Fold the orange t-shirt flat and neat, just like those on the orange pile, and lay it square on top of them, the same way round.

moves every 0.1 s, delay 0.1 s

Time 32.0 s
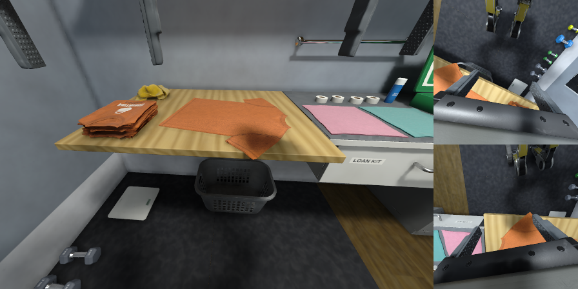C534 R564505319500600500402500479110e602480265 L470506298500600500402500478110e421471249 E488534

hold
R500498500 L500498500
R500494500e500494500 L500494500e500494500
R500488500e500487500 L500488500e500487500
R500482500e500482500 L500482500e500482500
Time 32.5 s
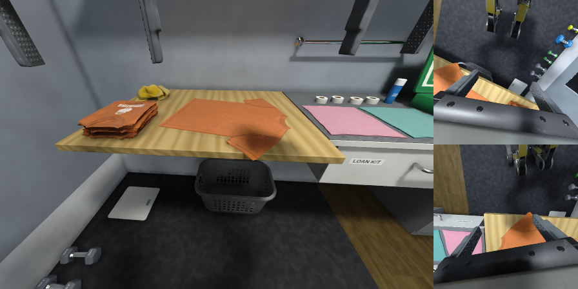C534 R564505319500600500402500479110e602480265 L470505298500600500402500478110e421471249 E488534

R500477500e499479500 L500477500e501480500
R500475500e498478500 L500475500e502479500
R500477500e499479500 L500477500e501480500
R500480500e500480500 L500480500e500480500
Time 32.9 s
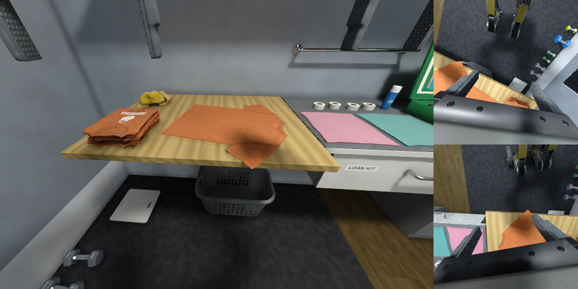C534 R564503319500600500402500479110e601480265 L470504298500600500402500478110e422472249 E488534

R500481500e500480500 L500481500e500480500
R500480500e500480500 L500480500e500480500
R500480500e501480500 L500480500e500480500
R500480500e501480500 L500481500e500480500
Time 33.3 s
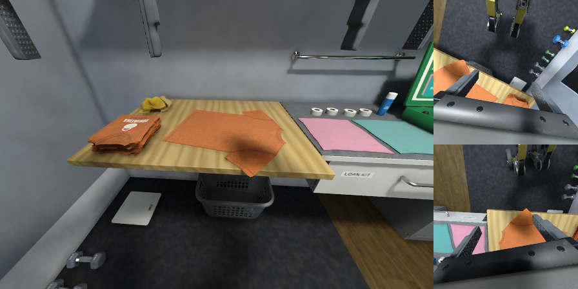C534 R564503319500600500402500479110e601479265 L470504298500600500402500478110e422471249 E488534

R500481500e500480500 L500481500e500480500
R500480500e500480500 L500480500e500480500
R500480500e500480500 L500480500e500480500
R500480500e500480500 L500480500e500480500
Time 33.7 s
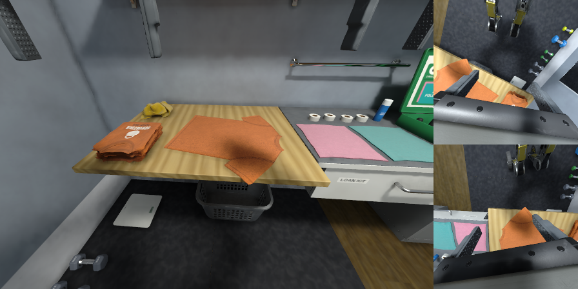C534 R564503319500600500402500479110e601480265 L470504298500600500402500478110e422472249 E488534

R500481500e500480500 L500480500e500480500
R500481500e501480500 L500481500e500480500
R500481500e501480500 L500481500e499480500
R500483500e502481500 L500483500e498480500
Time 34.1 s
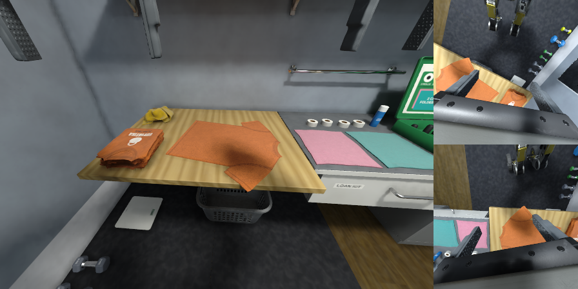C534 R564503319500600500402500479110e601479265 L470504298500600500402500478110e422471249 E488534

R500489500e503485500 L500489500e498484500
R500495500e502493500 L500495500e499492500
hold
hold
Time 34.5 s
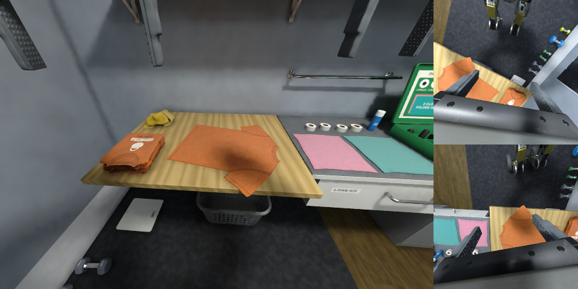C534 R564505319500600500402500479110e602480265 L470506298500600500402500478110e421471249 E488534

B502500498
B512500489
B526499475
B540499461
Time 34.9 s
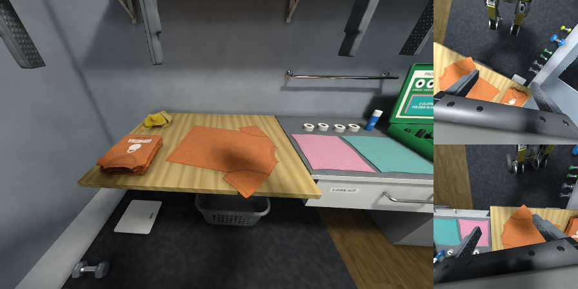C534 R564505319500600501402500479110e602480266 L470505298500600501402500478110e421471250 E488534

R501502503 L501501504 B551498451
B557497445
B558497445
B554498448
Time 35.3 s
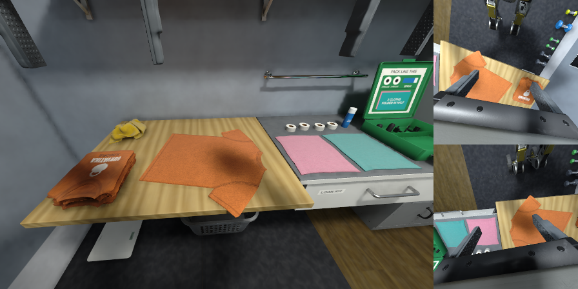C534 R564505319500600500402500479110e602480264 L471506298500600500402500478110e422471244 E488534

B545498456
B533498467
B518499482
R500498498
